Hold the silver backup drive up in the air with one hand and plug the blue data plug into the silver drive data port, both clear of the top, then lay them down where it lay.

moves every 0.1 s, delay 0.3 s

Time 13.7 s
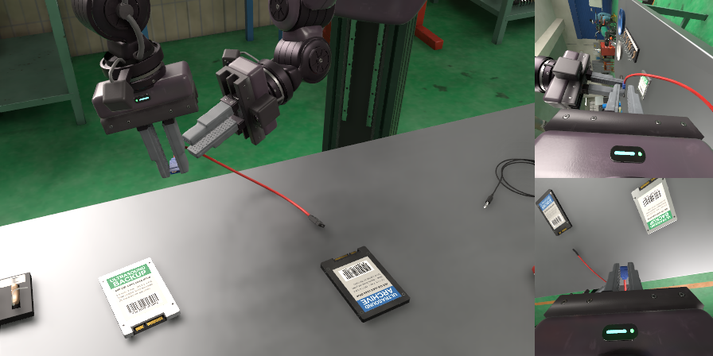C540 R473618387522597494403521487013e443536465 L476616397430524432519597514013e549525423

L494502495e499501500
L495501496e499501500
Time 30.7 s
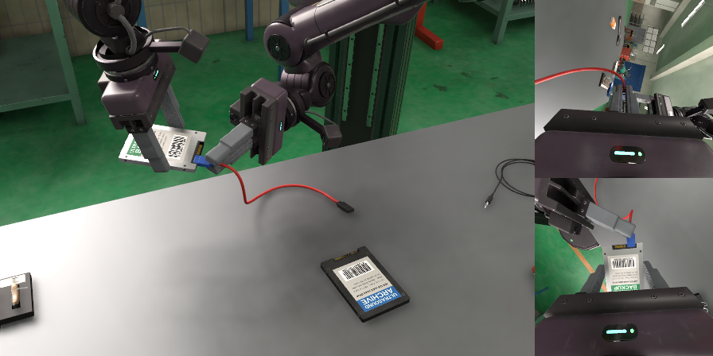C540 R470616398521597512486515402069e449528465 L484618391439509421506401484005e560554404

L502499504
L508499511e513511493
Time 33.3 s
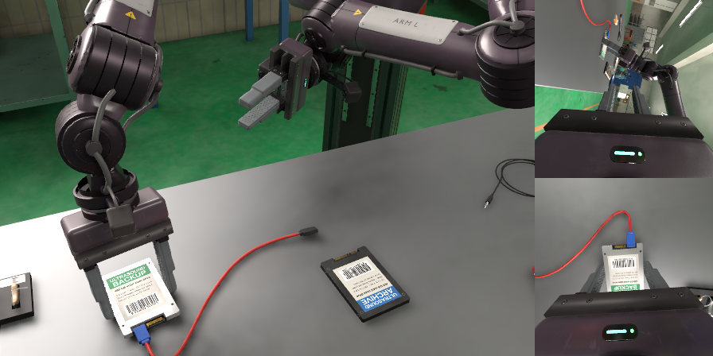C540 R463645357515596477414501449069e462560448 L493616416439508421506401485030e578585402

hold
R500499504 L500499501
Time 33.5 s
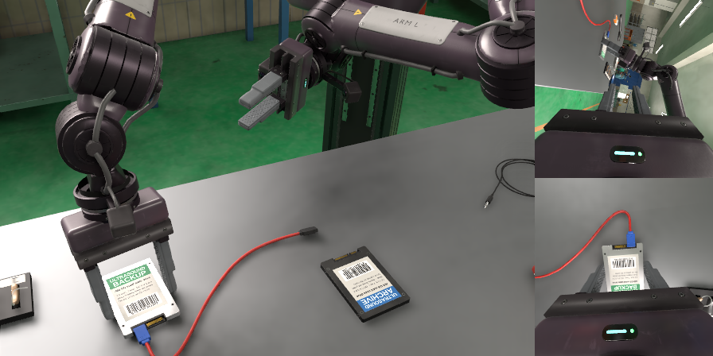C540 R463645357515596477414501449069e462560448 L493616416439508421506401485030e578585402

hold
hold
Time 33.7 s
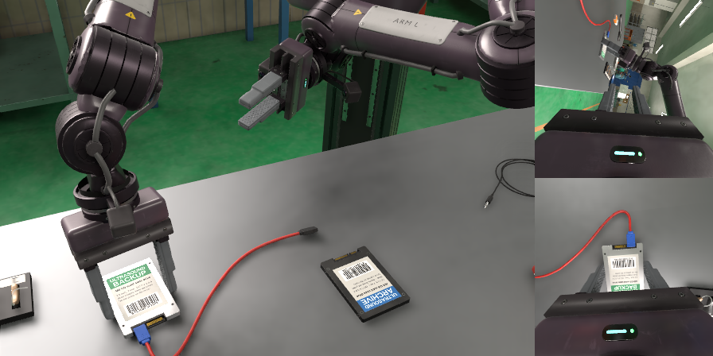C540 R463645357515596477414501449069e462560448 L493616416439508421506401485030e578585402

L500500501
hold
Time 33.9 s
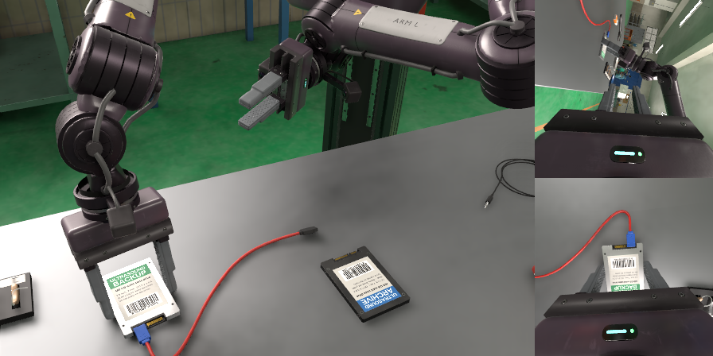C540 R463645357515596477414501449069e462560448 L493616416439508421506401485030e578585402

R501499502500500500523
hold
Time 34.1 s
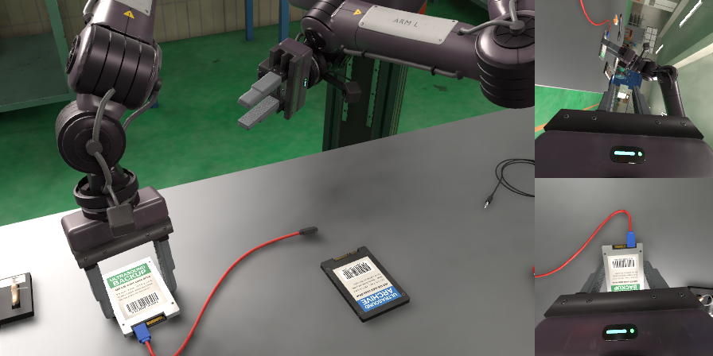C540 R463645357515596477414501449069e461560448 L493616416439508421506401485030e578585402

hold
hold
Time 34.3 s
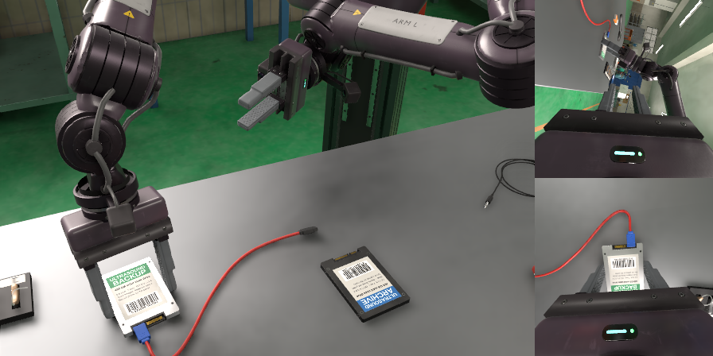C540 R463645357515596477414501449069e461560448 L493616416439508421506401485030e577585402

hold
hold
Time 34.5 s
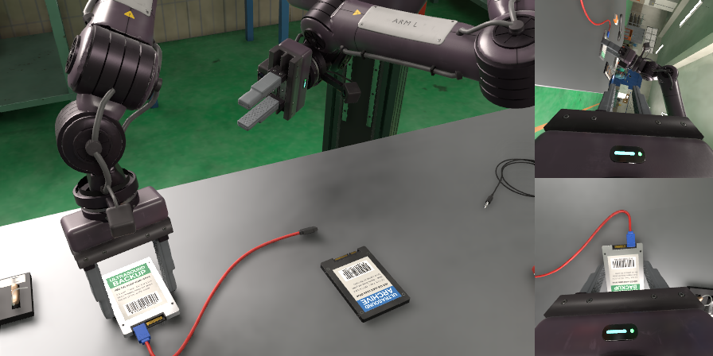C540 R463645357515596477414501449070e462560448 L493616416439508421506401485030e577585402

R501495503
R501487503
